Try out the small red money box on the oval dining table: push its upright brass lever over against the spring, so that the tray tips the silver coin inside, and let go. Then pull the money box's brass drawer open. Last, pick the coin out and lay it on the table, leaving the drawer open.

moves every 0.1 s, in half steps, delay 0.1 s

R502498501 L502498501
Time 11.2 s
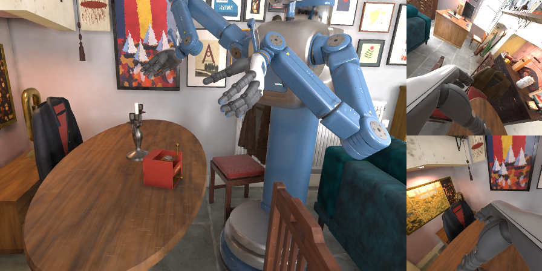C518 R430533610430568477463494593136t521485675i530648677m506649678r482650673l460647646e467429680 L512530460413547486472475593137t521515675i530352677m506351678r482350673l460353646e637567468

R502494501 L502494501
R502482501e498486492 L502482501e500486500
R504468499e495470491 L504468501e501470502
R504452499e497456490 L504454501e500456500
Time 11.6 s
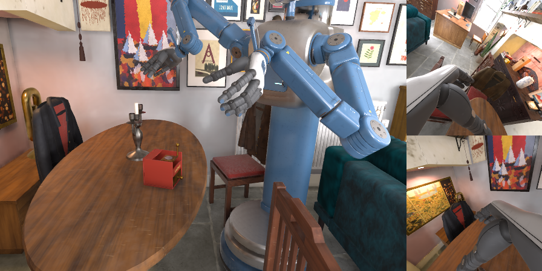C518 R430531610430568476463494593136t521485675i530648677m506649678r482650673l460647646e467428680 L512528460413546486472475593137t521515675i530352677m506351678r482350673l460353646e636566468

R504444501e501452498 L504446501e494452500
R502440501e504450499 L502440499e491450498
R502448501e499454496 L502446499e496452499
R502454501e495456491 L502454501e500456500
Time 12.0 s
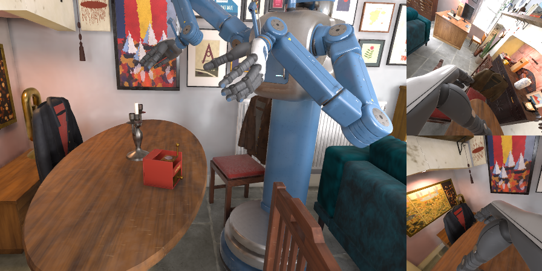C518 R430520610431568476463494593136t521485675i530648677m506649678r482650673l460647646e468419681 L512518460413547486472475593137t521515675i530352677m506351678r482350673l460353646e636556468

R502454501e497456490 L504454501e501456502
R504452501e497456490 L504454501e501456502
R504452501e497456490 L504454499e500456500
R504452501e498456492 L502452501e500456500
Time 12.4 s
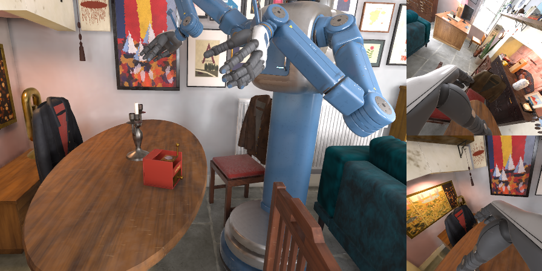C518 R430511610430568477463494593136t521485675i530648677m506649678r482650673l460647646e468409681 L512509460413547486472475593137t521515675i530352677m506351678r482350673l460353646e636547468

R502454499e497456490 L502454501e500456500
R502456499e495458491 L502456501e501458502
R502464501e492462486 L504466499e506462505
R504476501e490474486 L504476499e507472504
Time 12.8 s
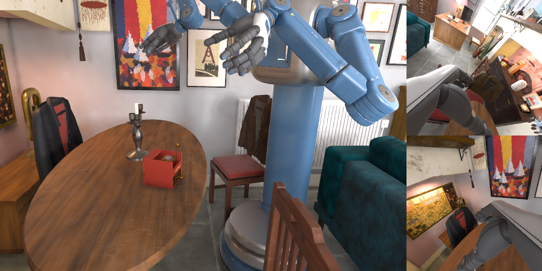C518 R430503610431568476463494593136t521485675i530648677m506649678r482650673l460647646e467400681 L512500460413547486472475593137t521515675i530352677m506351678r482350673l460353646e636538468

hold
hold
L502498501
R502494501
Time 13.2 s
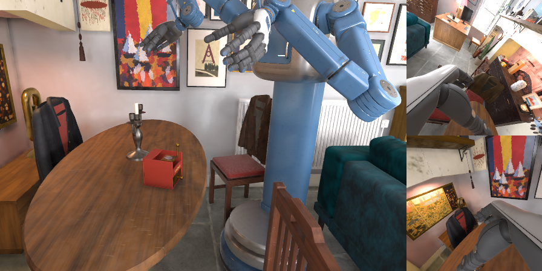C518 R430501610431568477463494593136t521485675i530648677m506649678r482650673l460647646e466397679 L512498460413547486472475593137t521515675i530352677m506351678r482350673l460353646e637534468

hold
hold
R502496501498502501500
R499496504496502501500
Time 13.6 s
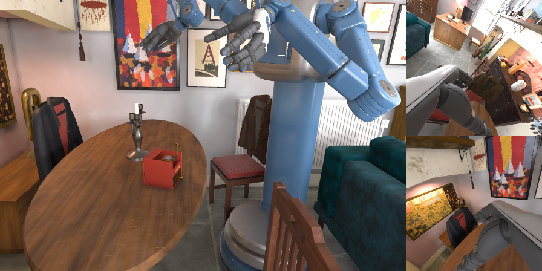C518 R430501610430568476463494593136t521485675i530648677m506649678r482650673l460647646e467397680 L512498460413547486472475593137t521515675i530352677m506351678r482350673l460353646e637534468

R497496505492504502500
R495494510488508503500
R491492513485512505500e500506513
R490492515482514503500e501508518
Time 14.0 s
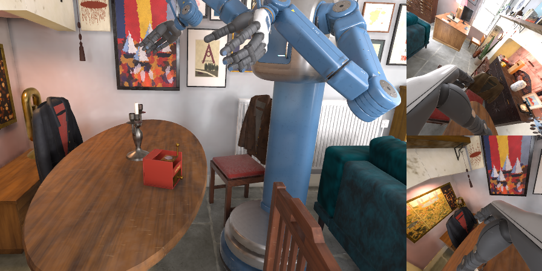C518 R429500611428565475467499594136t521484675i530648677m506649678r482650673l460647646e466398682 L512498460413547486472475593137t521515675i530352677m506351678r482350673l460353646e637534468

R489492518478516504500e501512525
R485492521474518505500e499516532
R484492523473520506500e499520534
R483494526471522507500e499522538
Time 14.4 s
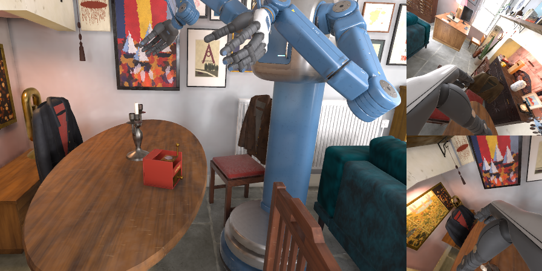C518 R425499615424559473478514596136t521484675i530648677m506649678r482650673l460647646e467401689 L512498460413547486472475593137t521515675i530352677m506351678r482350673l460353646e637534468

R483496528467524508500e499526540
R481496528463526509500e500530542
R482500532460530507500e501534546
R480502533458532506500e501540546
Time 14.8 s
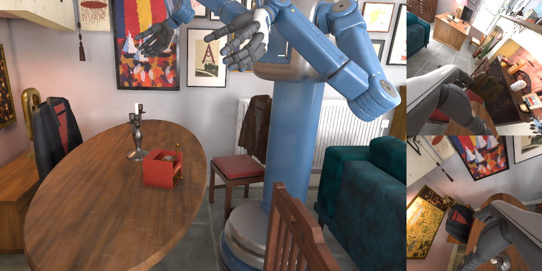C518 R420498620416548474493537592136t521484675i530648677m506649678r482650673l460647646e468406699 L512498460413547486472475593137t521515675i530352677m506351678r482350673l460353646e637534468

R482506532458534506500e499544546
R484508532456534507500e500548544
R486514531454536507500e501554546
R486518529452538506500e500558544
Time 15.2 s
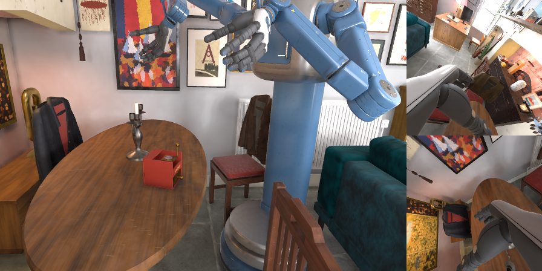C518 R415500627409538482512564576136t521484675i530648677m506649678r482650673l460647646e468416711 L512498460413547486472475593137t521515675i530352677m506351678r482350673l460353646e637534468

R489524526451540504500e497564540
R492526521451542504500e495568539
R495532518451542502500e496574535
R497538511448542501500e497578532
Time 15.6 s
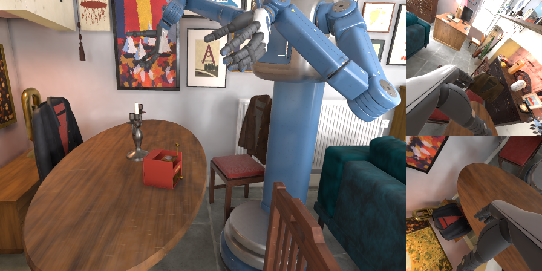C518 R412505633405531497527586543136t521484675i530648677m506649678r482650673l460647646e469429720 L512498460413547486472475593137t521515675i530352677m506351678r482350673l460353646e637534468

R499540504448542499500e497582526
R501542496448542499500e495584520
R504544484449542496500e491588513
R505546476448542494500e490594507
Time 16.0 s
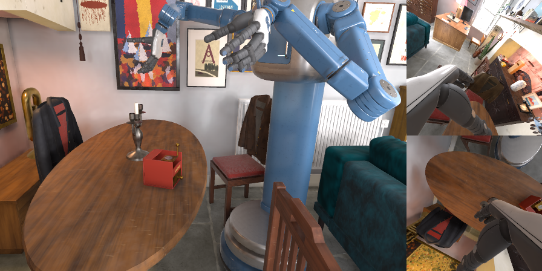C518 R411514634407534515534594498136t521484675i530648677m506649678r482650673l460647646e469446727 L512498460413547486472475593137t521515675i530352677m506351678r482350673l460353646e637534468

R509546466450542492500e488600503
R510546455450540492500e488598495
R513546446451538489500e485600486
R515542437451538489500e486596481
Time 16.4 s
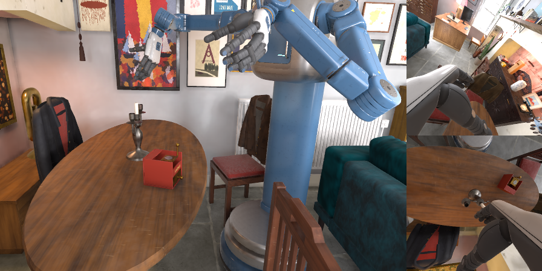C518 R412525627416547527532583455136t521484675i530648677m506649678r482650673l460647646e467463727 L512498460413547486472475593137t521515675i530352677m506351678r482350673l460353646e637534468

R520536427450538487500e486594473
R523536422453536483500e486594467
R525528415455532482500e484582461
R527524409457530481500e483578455
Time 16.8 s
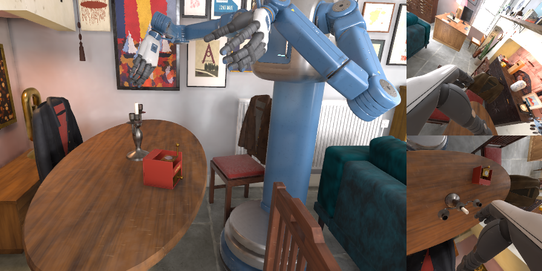C518 R417534612431566530523560423136t521484675i530648677m506649678r482650673l460647646e464482723 L512498460413547486472475593137t521515675i530352677m506351678r482350673l460353646e637534468

R530518404459530481500e481572449
R531512401461528480500e483570442
R534508402463526480500e486564444
R536502402465524479500e485558442
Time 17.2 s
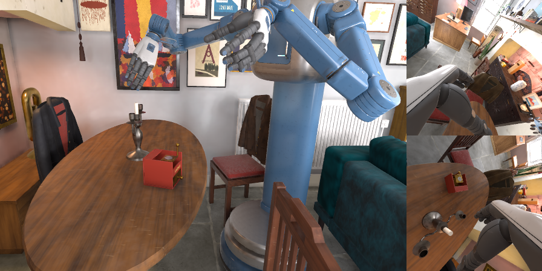C518 R423539592448582523511533406136t521484675i530648677m506649678r482650673l460647646e460496713 L512498460413547486472475593137t521515675i530352677m506351678r482350673l460353646e637534468

R538494401467522479500e484552438
R538490403469520478500e485548436
R539486405469518480500e487540441
R540484409472516481500e489536441
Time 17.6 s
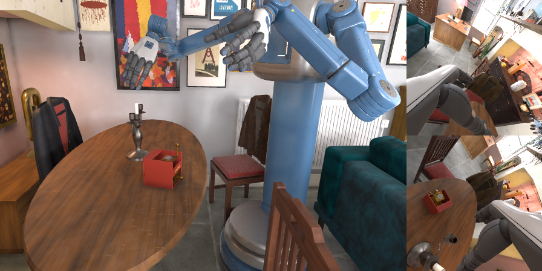C518 R431539571465593511498511401136t521484675i530649677m506649678r482650673l460647646e457507701 L512498460413547486472475593137t521515675i530352677m506351678r482350673l460353646e637534468

R540482415475514480500e489532441
R537480420477512480500e489526443
R537480427480512481500e490524447
R537478433481510485500e494520450
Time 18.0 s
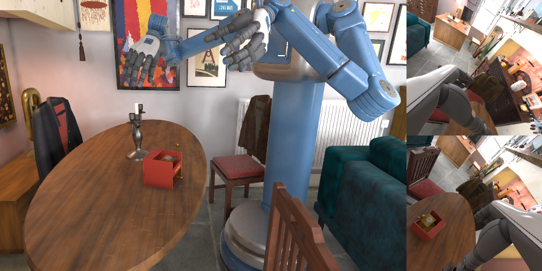C518 R439536553480598499488496401136t521484675i530649677m506649678r482650673l460647646e455512689 L512498460413547486472475593137t521515675i530352677m506351678r482350673l460353646e637534468

R534478440483508486500e495518454
R532478447486508487500e494516458
R528480454488506487500e494514460
R525482459488504489500e496512466
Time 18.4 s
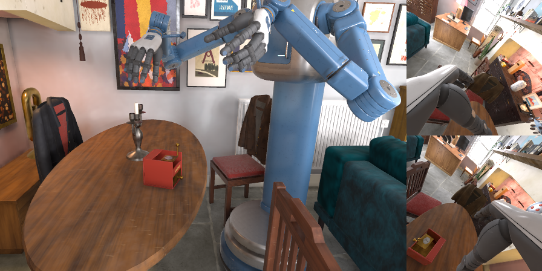C518 R446532540490599490480488403136t521484675i530649677m506649678r482650673l460647646e453515680 L512498460413547486472475593137t521515675i530352677m506351678r482350673l460353646e637534468

R520484467491504492500e498508471
R518486476492504494500e499506475
R514488483494502495500e499506482
R510494491e499506488
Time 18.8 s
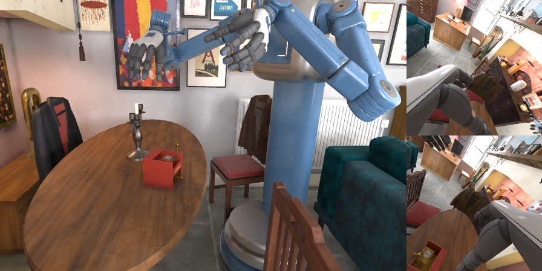C518 R450529533495599484477483404136t521484675i530649677m506649678r482650673l460647646e452517674 L512498460413547486472475593137t521515675i530352677m506351678r482350673l460353646e637534468

R505496496
hold
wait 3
R504496501
R507496502
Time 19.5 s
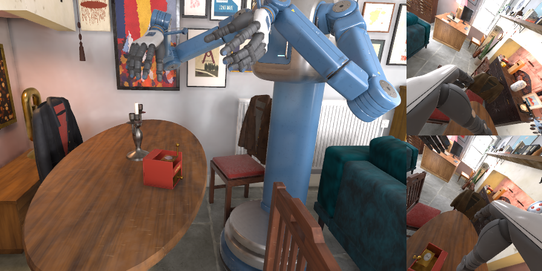C518 R450529532496599484477483404136t521484675i530649677m506649678r482650673l460647646e452517673 L512498460413547486472475593137t521515675i530352677m506351678r482350673l460353646e637534468

hold
hold
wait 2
Li498500500m500518500r500507501l500501500
Li495500500m500556486r500539498l502521508
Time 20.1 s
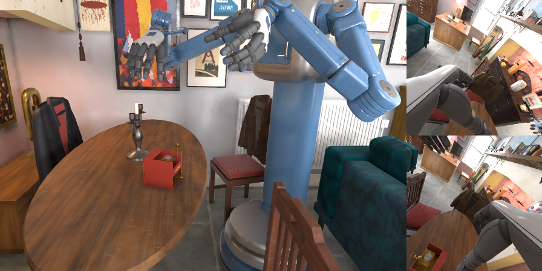C518 R451529532496599484477483404136t521484675i530649677m506649678r482650673l460647646e452517673 L512498460413547486472475593137t521515675i530352677m506351678r482350673l460353646e637534468

Li493500499m502579452r502584467l507564502
Li494500499m503563432r503582431l510587468
Lm503529445r502545431l507566435
Lr501510456l503525440
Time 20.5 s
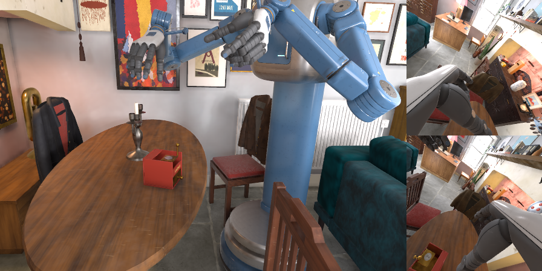C518 R451529532496599484477483404136t521484675i530649677m506649678r482650673l460647646e452517673 L512498460413547486472475593103t521516675i523352676m507432632r484434640l467419646e637534468

Lm500501493
Lr501500494l500499492
Lr501500497l501500497
Rt500496499i500506498m500502499
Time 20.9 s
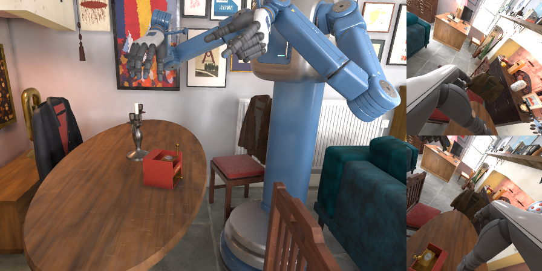C518 R451529532496599484477483404136t521484675i530649677m506649678r482650673l460647646e452517673 L512498460413547486472475593100t521516675i522352676m508438606r485443595l469445586e637534468

Rt498484493i500516492m500512493r500506496l500502499
Rt498474485i500527481m500526483r500512492l499509494
Rt501470478i500530474m500529479r500534477l497521484
Rt502478481i500522477m500522479r500530475l497524479
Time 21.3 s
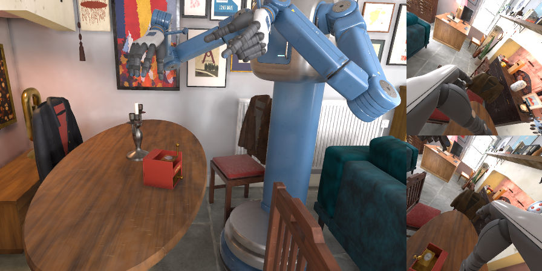C518 R451529532496599484477483404136t520464665i530668667m506668666r482659667l460652643e452517673 L512498460413547486472475593100t521516675i522352676m508438606r486443594l470445585e637534468

Rt503488488i500511487m500510488r500521481l497523477
Rt499496495i500504495m500506492r500506491
Rt499499498r500502497l499507491
Rm500502498
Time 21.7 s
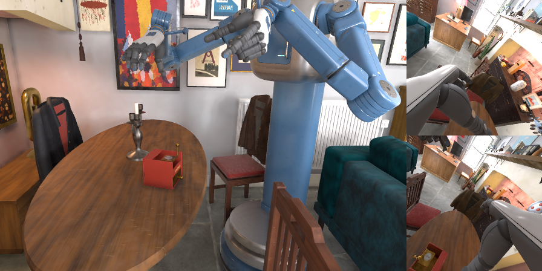C518 R451529532496599483477483404136t522447650i530684648m506684649r482685644l456678618e452517673 L512498460413547486472475593100t521516675i522352676m508438606r486443594l470445585e637534468

Ri500499501m500500501r500499501l500501499 Li500502501
R502504499t500504503i500496505m500496505r500496505l501497504 L502504506t500496501i500511502
R502516499t500508505i500492508m500492508r500492508l502494508 L501514512500504500500t500495501i500512502
R502542501t500509509i500490510m500490510r500490510l503492510 L497534526498508499500t500496501
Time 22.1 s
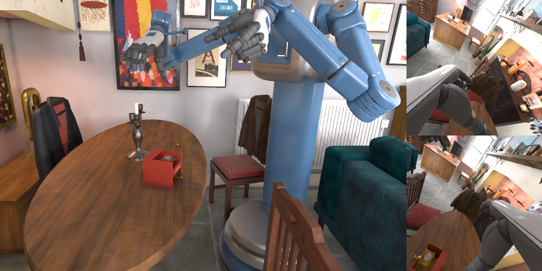C518 R451529532496599484477483404136t521449650i530682650m505683651r482683646l457677619e452517673 L512499461413547486472475593094t522514676i522359678m508438606r486443594l470445585e637535468

R502566501498502501500t500511511i500489510m500489510r500489510l503492509 L495556539496512495500t500495501i500505500e525522514
R504588501t500511509i500489510m500489510r500489510l502491510 L490574551496514493500t500494500i500505500e528528519
R502602501t500511507i500489510m500489510r500489509l501490510 L489582555496518493500i500505500e533530521
R502608499t500509505i500489509m500489509r500489509l501490509 L488590560496518493500t499496500i499505500e532532524
